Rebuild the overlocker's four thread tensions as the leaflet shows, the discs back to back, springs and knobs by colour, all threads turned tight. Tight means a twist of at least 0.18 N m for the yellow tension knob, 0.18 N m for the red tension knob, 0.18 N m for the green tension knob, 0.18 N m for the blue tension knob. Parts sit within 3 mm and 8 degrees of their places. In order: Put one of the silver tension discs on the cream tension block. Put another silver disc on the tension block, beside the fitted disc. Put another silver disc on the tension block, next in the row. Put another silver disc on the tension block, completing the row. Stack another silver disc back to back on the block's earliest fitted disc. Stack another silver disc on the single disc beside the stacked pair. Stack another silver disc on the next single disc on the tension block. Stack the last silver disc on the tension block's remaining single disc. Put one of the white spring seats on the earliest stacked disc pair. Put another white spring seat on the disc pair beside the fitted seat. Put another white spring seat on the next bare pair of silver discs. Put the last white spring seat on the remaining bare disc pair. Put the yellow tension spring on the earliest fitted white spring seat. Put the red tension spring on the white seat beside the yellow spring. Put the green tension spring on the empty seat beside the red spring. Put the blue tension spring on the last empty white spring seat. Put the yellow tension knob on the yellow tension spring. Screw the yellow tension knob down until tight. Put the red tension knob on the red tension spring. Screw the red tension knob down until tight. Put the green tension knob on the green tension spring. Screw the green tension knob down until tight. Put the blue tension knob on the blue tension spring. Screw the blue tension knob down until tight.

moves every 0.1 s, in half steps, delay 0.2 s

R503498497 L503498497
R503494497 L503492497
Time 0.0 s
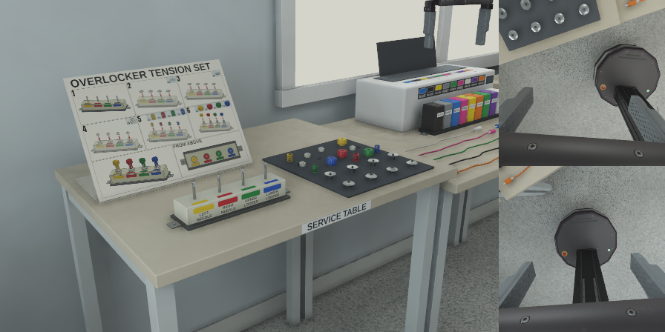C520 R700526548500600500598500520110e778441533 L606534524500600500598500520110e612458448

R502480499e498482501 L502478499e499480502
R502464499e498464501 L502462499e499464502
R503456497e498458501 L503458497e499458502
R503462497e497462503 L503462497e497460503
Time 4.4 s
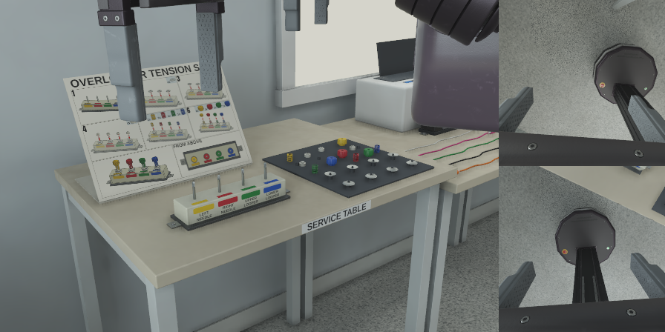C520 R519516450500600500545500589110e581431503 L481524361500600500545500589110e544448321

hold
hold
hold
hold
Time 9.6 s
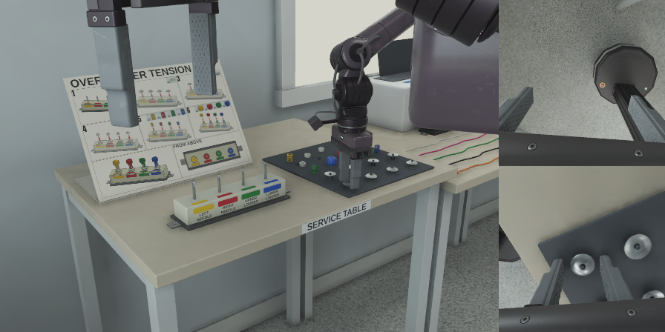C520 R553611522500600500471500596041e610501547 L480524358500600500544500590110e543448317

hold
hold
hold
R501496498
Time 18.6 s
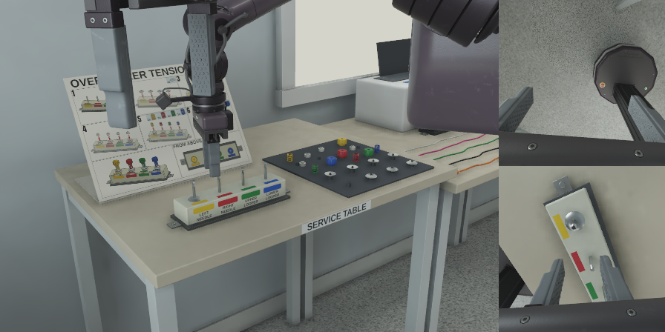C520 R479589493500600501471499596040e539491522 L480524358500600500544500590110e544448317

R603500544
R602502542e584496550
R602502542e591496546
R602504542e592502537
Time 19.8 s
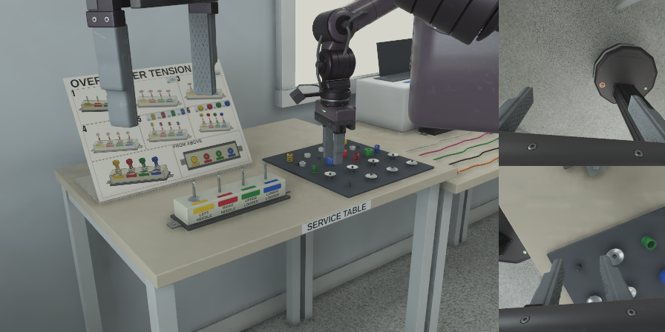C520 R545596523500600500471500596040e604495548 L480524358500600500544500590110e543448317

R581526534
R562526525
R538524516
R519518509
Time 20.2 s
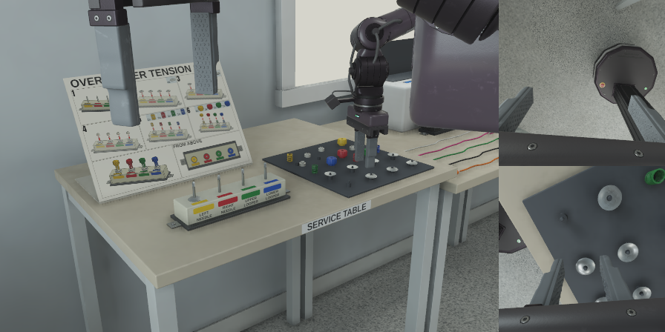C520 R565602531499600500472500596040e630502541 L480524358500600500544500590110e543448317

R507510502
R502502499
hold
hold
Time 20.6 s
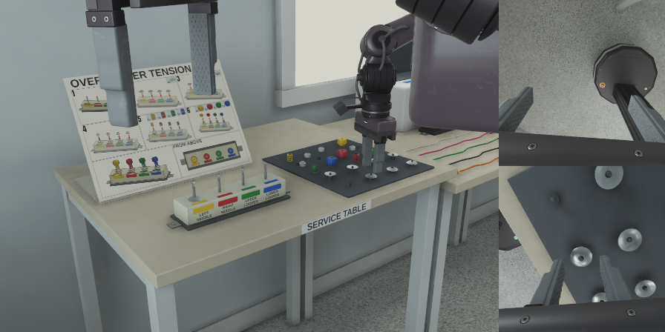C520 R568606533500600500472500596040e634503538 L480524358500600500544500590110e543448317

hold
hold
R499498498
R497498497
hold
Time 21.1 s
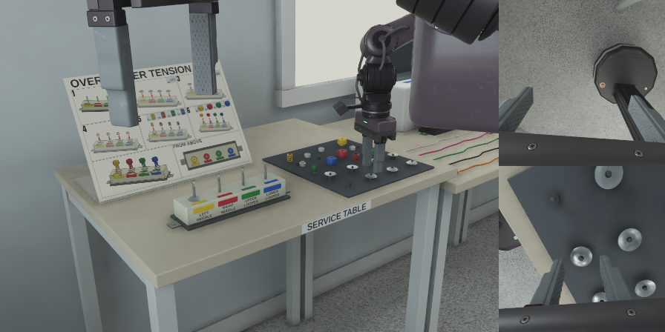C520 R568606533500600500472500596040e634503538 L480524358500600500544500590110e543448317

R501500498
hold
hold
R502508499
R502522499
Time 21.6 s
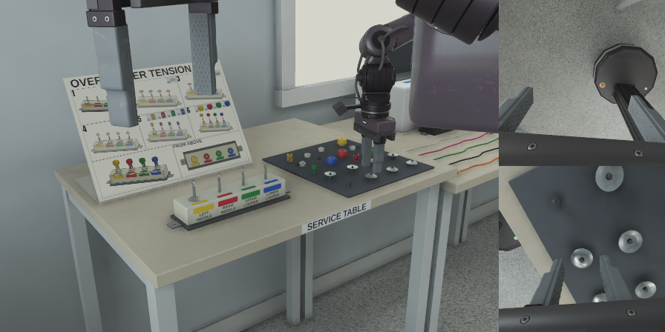C520 R568606532500600500472500596040e634503538 L480524358500600500544500590110e543448317

R502526499
R501518498
R501508498500500500500
hold
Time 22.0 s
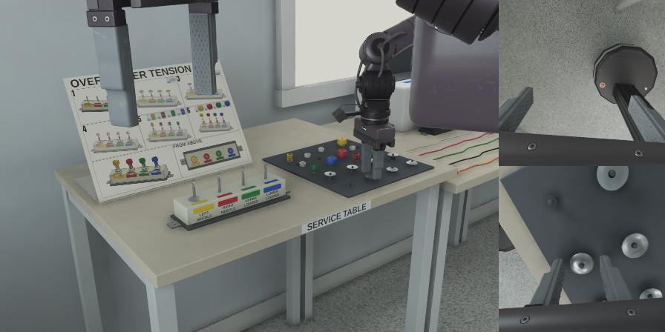C520 R568610533500600500472500596040e631502540 L480524358500600500544500590110e543448317

hold
hold
R502500499500500500460
hold
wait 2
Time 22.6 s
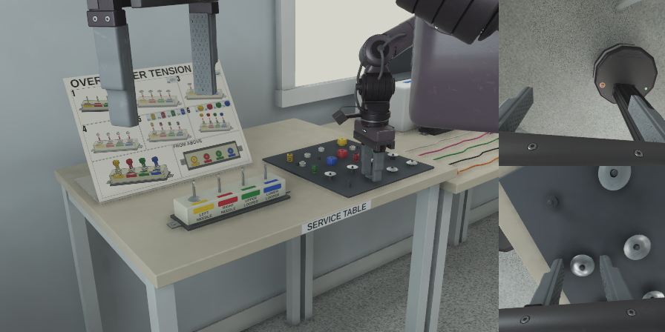C520 R568611532500600500472500596040e631502540 L480524358500600500544500590110e543448317

hold
hold
hold
R499486498
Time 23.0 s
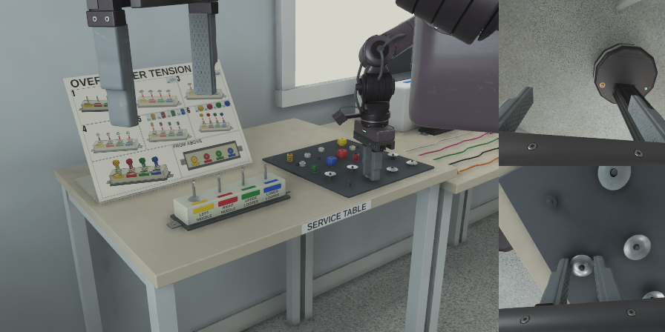C520 R568611532500600500472500596026e631502540 L480524358500600500544500590110e543448317

R499466498
R485454492
R459450481
R433456472
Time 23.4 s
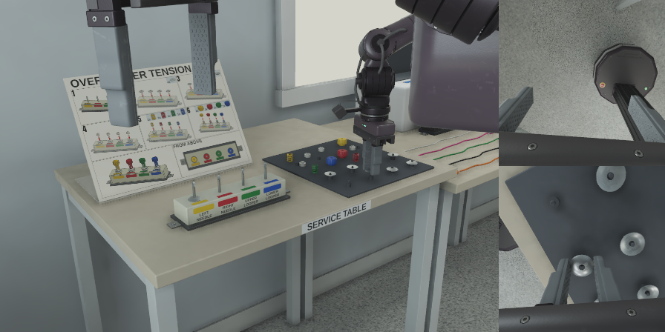C520 R567606532500600500472500596026e632502539 L480524358500600500544500590110e543448317

R416468464
R407474461e389488535 Le498500501
R407476461e388492525
R410476458e389486514
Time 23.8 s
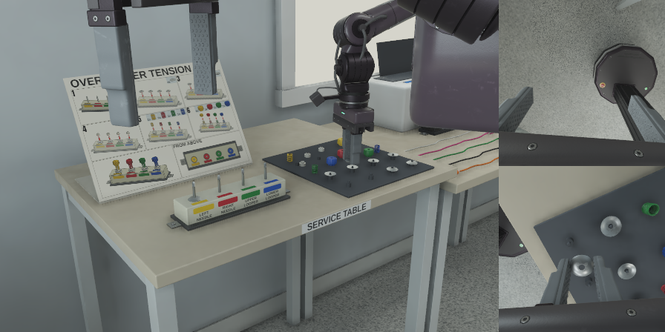C520 R552598526500600501472500596026e619499545 L480524358500600500544500590110e543448317

R409474462e393480507
R409476462e393484497
R409480460e394486488
R407484461
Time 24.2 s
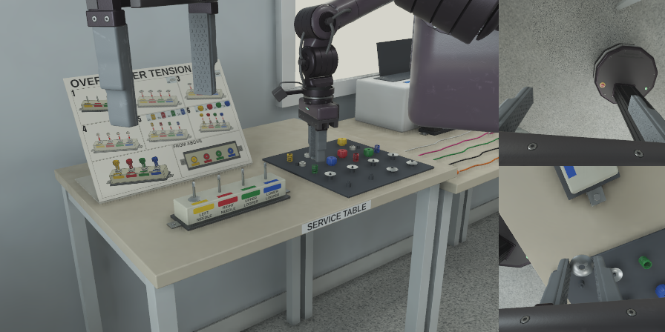C520 R531592517500600500472500596026e594496549 L480524358500600500544500590110e543448317

R405488462
R407492461
R409494460e406486457
R409496460e407480448
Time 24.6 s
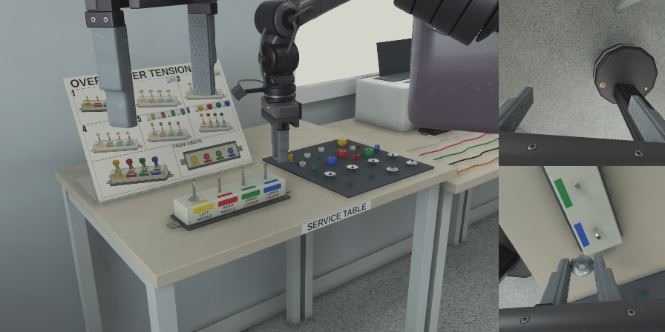C520 R509590509501600500472500596026e571494544 L480524358500600500544500590110e543448317

R408496463e414490444
R417500466e428502446
R431504473
R453510481
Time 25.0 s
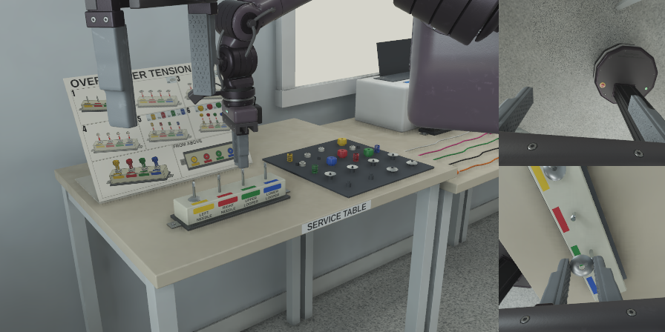C520 R489589500501600500472500596026e551492533 L480524358500600500544500590110e544448317

R476514490
R493512498
R500506500
hold
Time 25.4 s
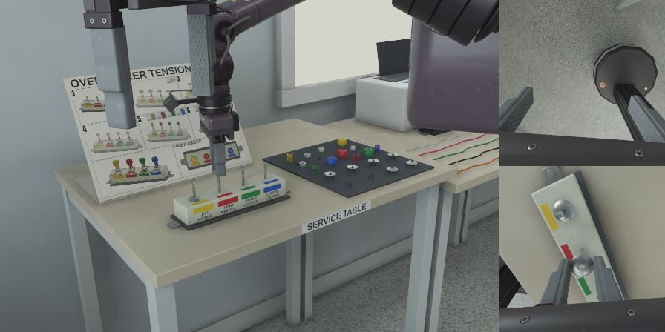C520 R479592496500600500472500596026e541494525 L480524358500600500544500590110e544448317

hold
hold
hold
hold
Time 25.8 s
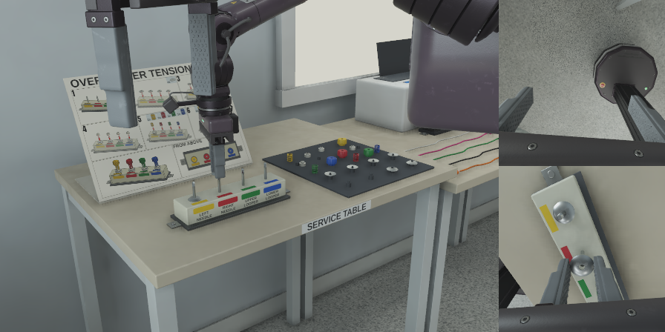C520 R479592496500600500472500596026e541494525 L480524358500600500544500590110e544448317

R506498505
hold
R505498503
hold
hold
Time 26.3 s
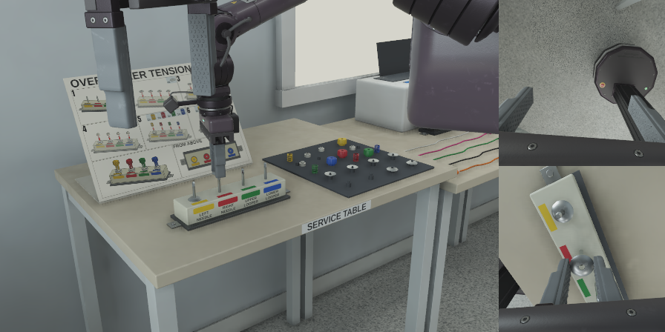C520 R479592497500600500472500596026e541494525 L480524358500600500544500590110e544448317

hold
R504502499
R504504499
R504508501
R502510501
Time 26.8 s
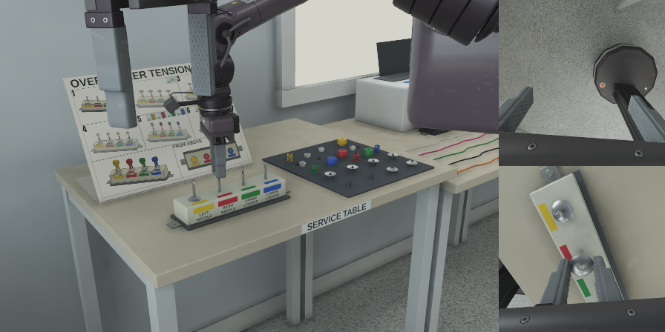C520 R479593496500600500472500596026e541494525 L480524358500600500544500590110e544448317

R502510501
R504510501
R504510501
R502508501
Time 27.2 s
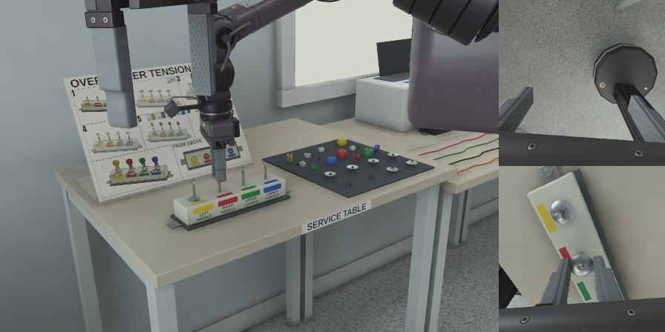C520 R479595496500600500472500596026e541496525 L480524358500600500544500590110e544448317

R502506501
hold
hold
hold
R502500499
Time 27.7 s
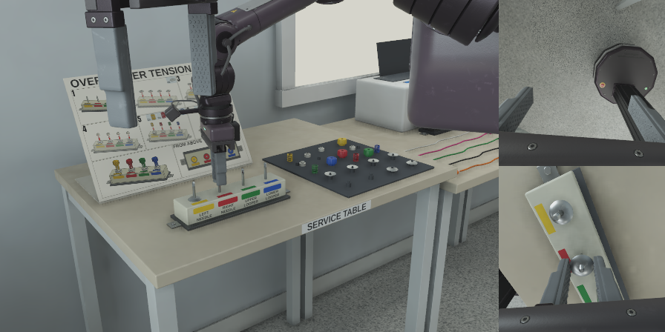C520 R479596496500600500472500596026e541497525 L480524358500600500544500590110e544448317

hold
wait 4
R502500501
R502506501
R502510501
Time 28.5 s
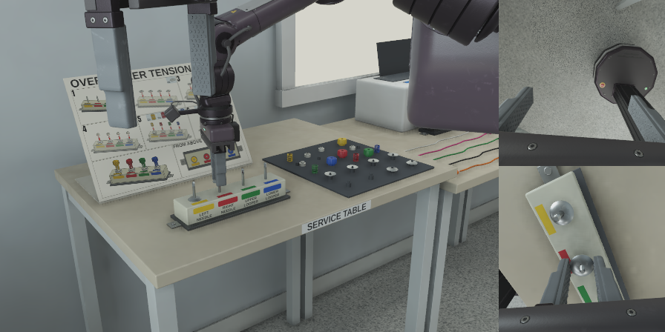C520 R479597496500600500472500596026e541497525 L480524358500600500544500590110e544448317

R504510501
R504510501
R504510501
R502510499
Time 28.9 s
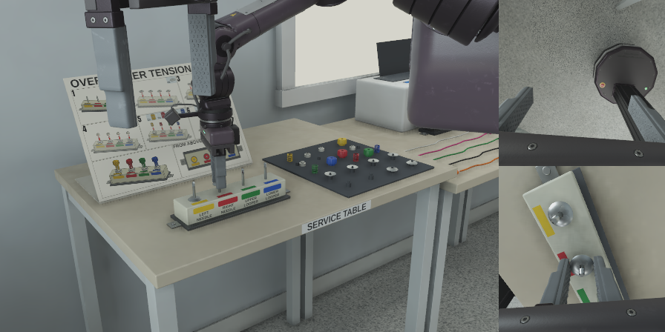C520 R479599496500600500472500596026e541498524 L480524358500600500544500590110e544448317

R502510499
R502510501
R502506501
hold
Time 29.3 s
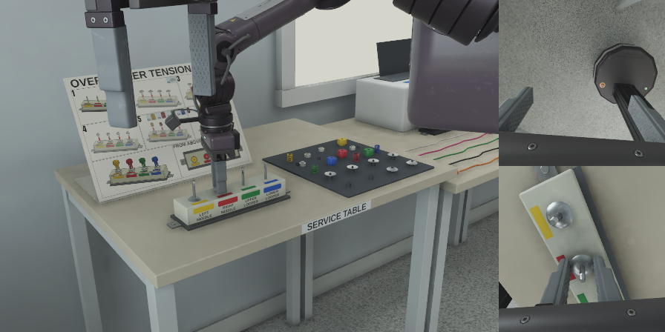C520 R479601496500600500472500596026e540500524 L480524358500600500544500590110e544448317

hold
R504498499500500500514
hold
hold
hold
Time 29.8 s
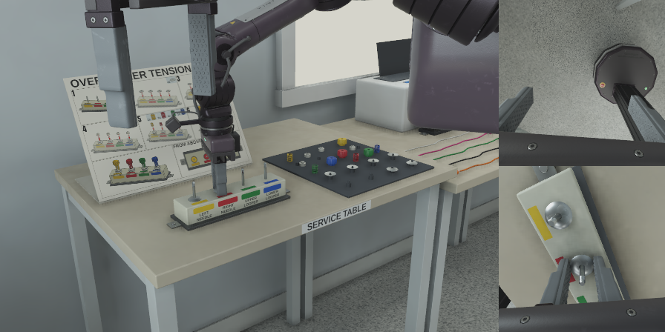C520 R479602496500600500472500596026e540500524 L480524358500600500544500590110e544448317

R502498501
R502484501
R504464501
R517446507e515466516
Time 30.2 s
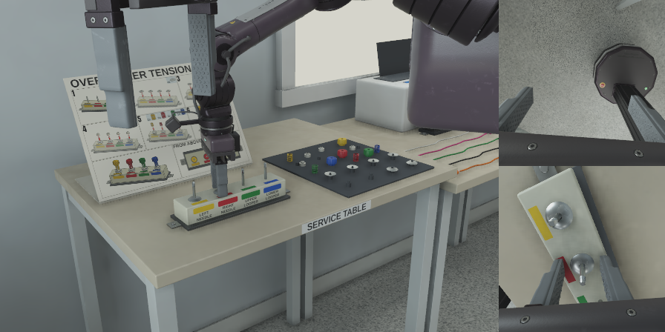C520 R479602496500600500472500596040e540500524 L480524358500600500544500590110e544448317

R534438515e529458527
R558456526
R582480538
R595494545
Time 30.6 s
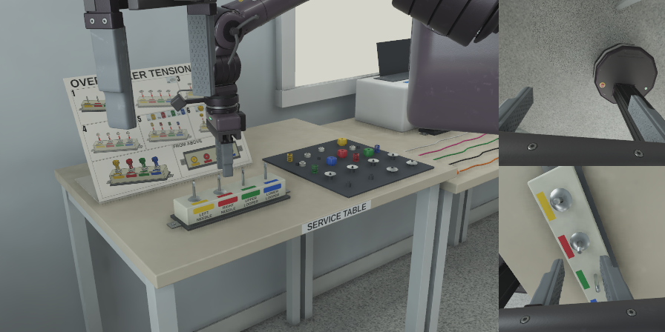C520 R484590498500600500472500596040e544493528 L480524358500600500544500590110e544448317

R597500544
R596502542
R594502541e589498538
R594506541e588500530
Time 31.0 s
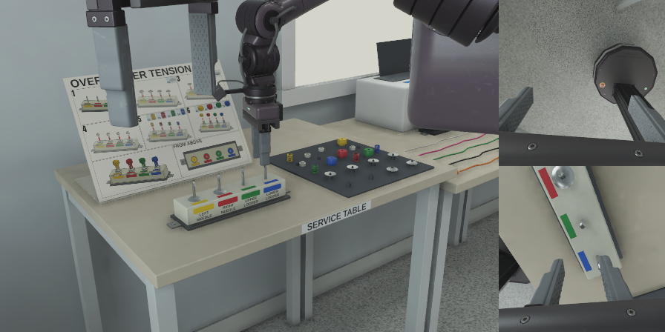C520 R504589508500600500472500596040e561492540 L480524358500600500544500590110e544448317

R596510540e590504523
R594512541
R594514541
R596516540
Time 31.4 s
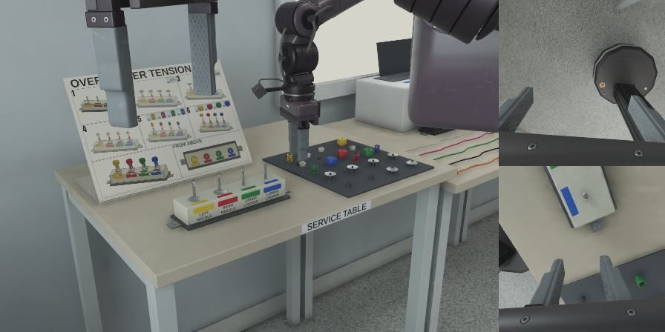C520 R525591517500600500472500596040e582492547 L480524358500600500544500590110e543448317

R594516541
R594516541
R593516539
R593518539
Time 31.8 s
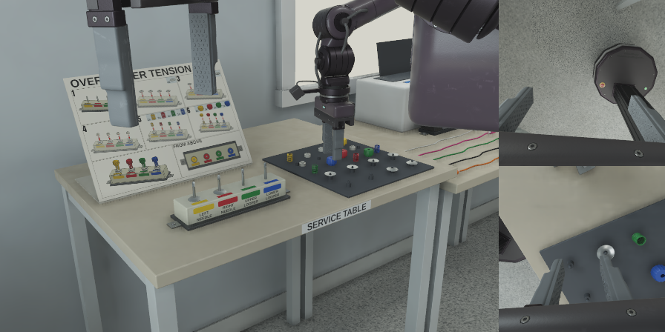C520 R546595526500600500472500596040e607496548 L480524358500600500544500590110e543448317

R594518541
R594516541500500500500
R591516540e583500448
R579518535e560496455
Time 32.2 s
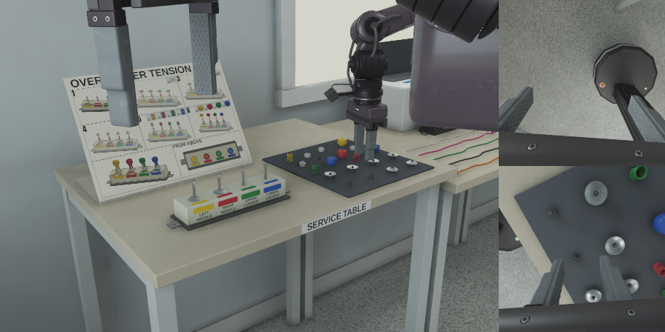C520 R566599535500600500472500596040e631501540 L480524358500600500544500590110e543448317

R565522529
R541522517
R523520508
R509512503
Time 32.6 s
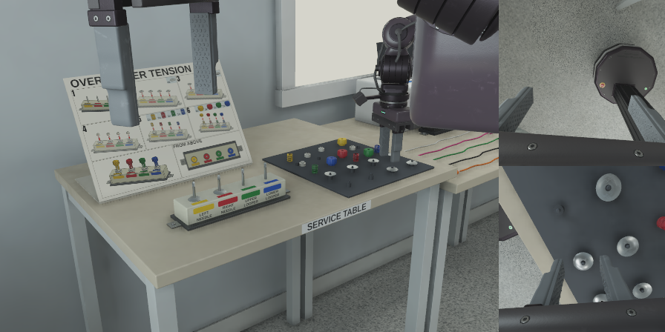C520 R582603543500600500472500596040e646501529 L480524358500600500544500590110e543448317

hold
hold
hold
R501498498
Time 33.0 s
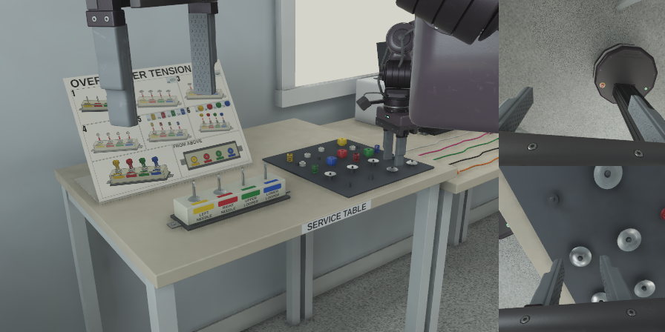C520 R584606544500600500472500596040e647501528 L480524358500600500544500590110e543448317

hold
R498498494
hold
hold
R501502498
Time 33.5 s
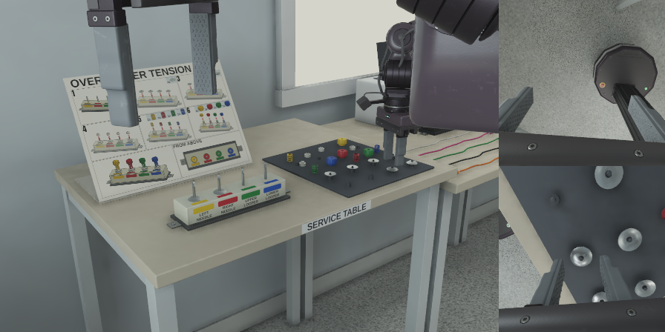C520 R584605543500600500472500596040e647501528 L480524358500600500544500590110e543448317

R501514498
R500526500
R500522500
R502514499
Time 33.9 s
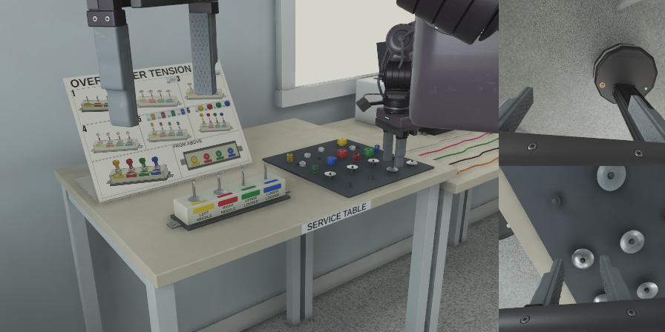C520 R584607543500600500472500596040e646501529 L480524358500600500544500590110e543448317

R502506499
hold
hold
R501498498500500500460
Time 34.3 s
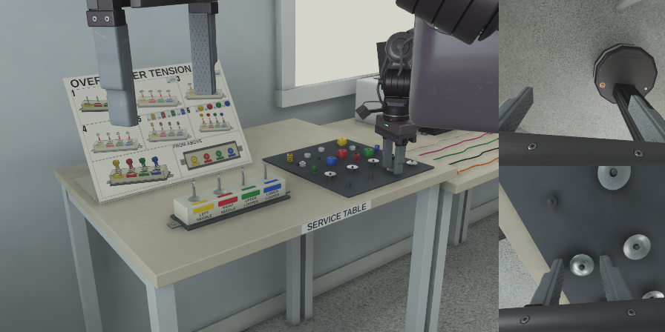C520 R583611543500600500472500596040e645501531 L480524358500600500544500590110e543448317

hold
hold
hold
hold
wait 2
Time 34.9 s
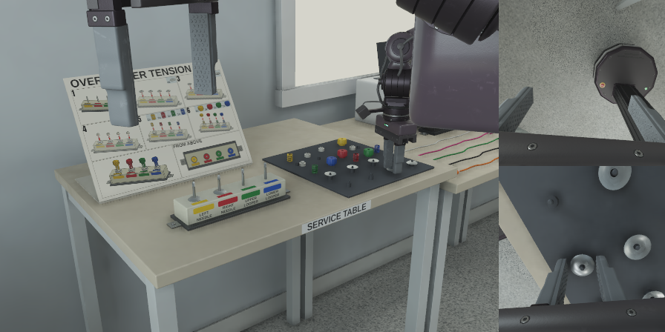C520 R584611543500600500472500596027e645501531 L480524358500600500544500590110e543448317

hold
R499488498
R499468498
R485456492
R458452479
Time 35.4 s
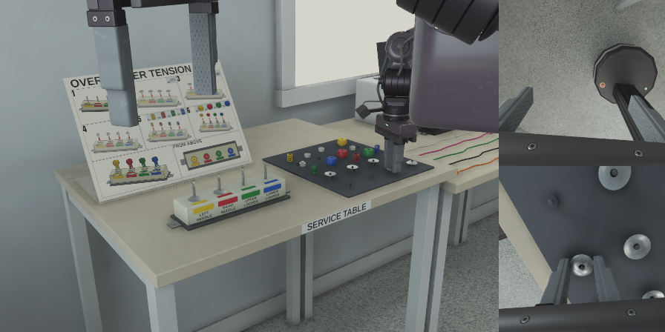C520 R583610543500600500472500596026e645501530 L480524358500600500544500590110e543448317

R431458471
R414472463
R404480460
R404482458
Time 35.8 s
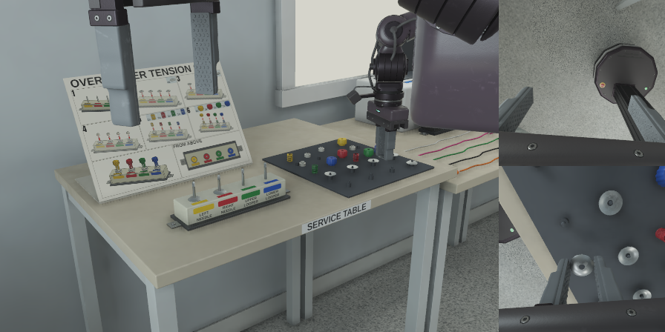C520 R575600539500600500472500596027e641501533 L480524358500600500544500590110e543448317

R404480458
R406480457e388488538
R406480459e383484529
R406482459e383482514
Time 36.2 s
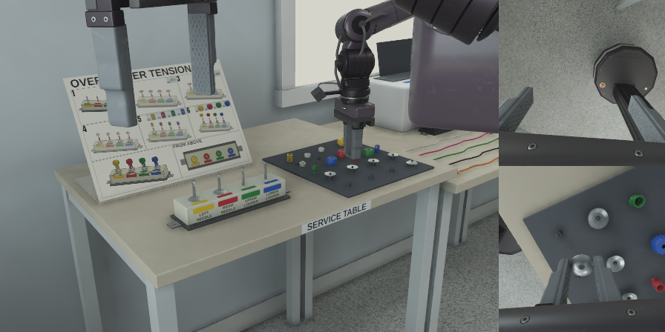C520 R553596530500600500472500596026e620500545 L480524358500600500544500590110e543448317

R406482459
R404482458
R404484458
R406486459
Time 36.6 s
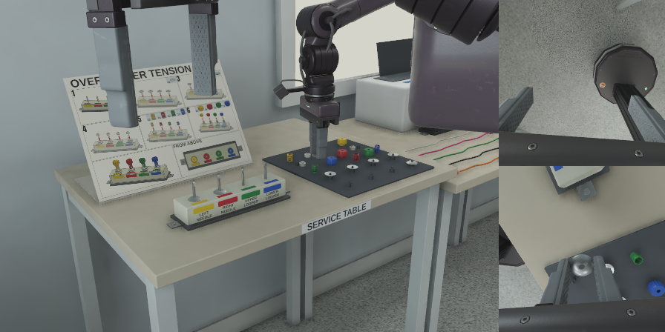C520 R532592521500600500472500596026e594496549 L480524358500600500544500590110e543448317

R406490459e395492469
R404494458e397480462
R411498462e405482455
R426502470
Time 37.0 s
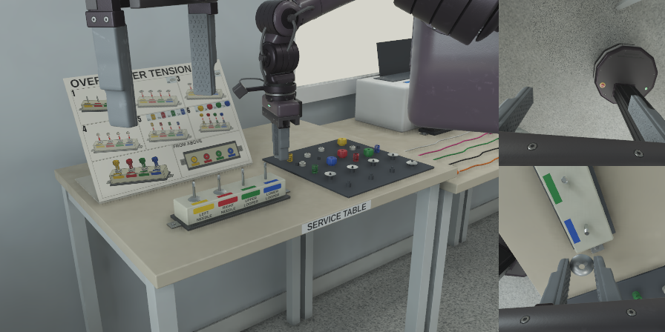C520 R510590512501600500472500596026e571495544 L480524358500600500544500590110e544448317

R450508479
R474514489
R491514497
R500506500
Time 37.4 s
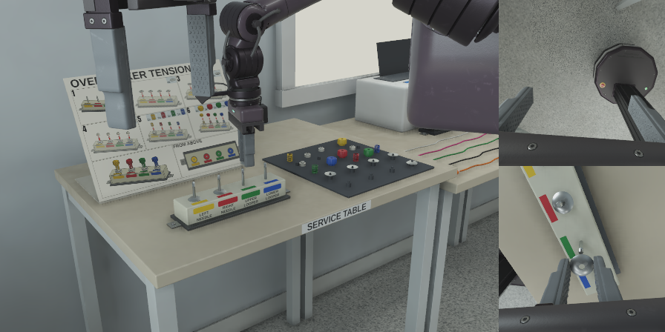C520 R493590505501600500472500596026e554493536 L479524358500600500544500590110e544448317

hold
hold
hold
hold
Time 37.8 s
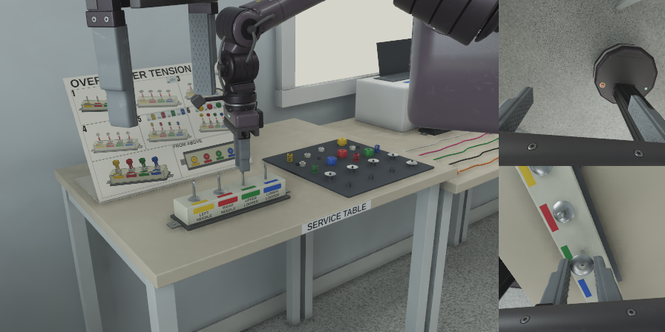C520 R492592504500600500472500596026e553494535 L480524358500600500544500590110e544448317

hold
R506500505
hold
hold
R502498499
